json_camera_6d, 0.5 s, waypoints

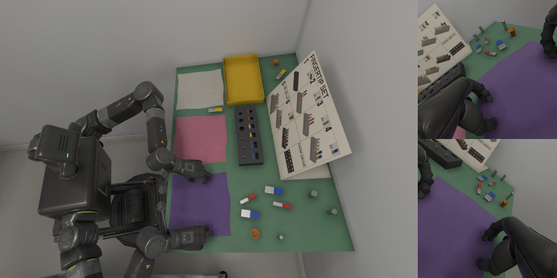R -37 351 769, 16 38 91, 98 -12 -13, 38, tips 15 18 125, 24 66 125, 6 75 126, -10 40 66, -21 39 60. L -42 176 857, 16 50 85, -99 6 15, 34, tips 15 -21 125, 24 -66 125, 7 -74 126, -10 -40 66, -21 -39 60. Base. Camera 846, -14 -44 -89
{"right": {"position": [-0.037, 0.351, 0.769], "rotation": [-0.064, -0.919, 0.390, 0.985, -0.122, -0.126], "gripper": 0.038, "thumb": [0.015, 0.018, 0.125], "index": [0.024, 0.066, 0.125], "middle": [0.006, 0.075, 0.126], "ring": [-0.010, 0.040, 0.066], "little": [-0.021, 0.039, 0.060]}, "left": {"position": [-0.042, 0.176, 0.857], "rotation": [-0.029, 0.864, -0.503, -0.987, 0.056, 0.152], "gripper": 0.034, "thumb": [0.015, -0.021, 0.125], "index": [0.024, -0.066, 0.125], "middle": [0.007, -0.074, 0.126], "ring": [-0.010, -0.040, 0.066], "little": [-0.021, -0.039, 0.060]}, "base": [0.000, 0.000, 0.000]}

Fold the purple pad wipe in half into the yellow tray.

{"right": {"position": [-0.037, 0.353, 0.772], "rotation": [-0.063, -0.919, 0.389, 0.985, -0.119, -0.122], "gripper": 0.030, "thumb": [0.015, 0.021, 0.124], "index": [0.024, 0.056, 0.125], "middle": [0.006, 0.074, 0.126], "ring": [-0.010, 0.040, 0.066], "little": [-0.021, 0.039, 0.060]}, "left": {"position": [-0.041, 0.177, 0.861], "rotation": [-0.028, 0.864, -0.503, -0.987, 0.056, 0.151], "gripper": 0.027, "thumb": [0.015, -0.023, 0.125], "index": [0.024, -0.056, 0.125], "middle": [0.007, -0.074, 0.126], "ring": [-0.010, -0.041, 0.066], "little": [-0.021, -0.039, 0.060]}, "base": [0.000, 0.000, 0.000]}
